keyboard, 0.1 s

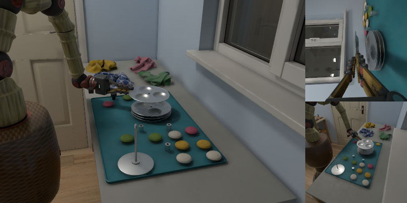R -97 506 1183, 94 2 -33, -2 100 0, 2. Base. Camera 617, 1 43 90, 100 -3 0

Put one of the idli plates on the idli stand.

> a1 r11 s14 e1 x2
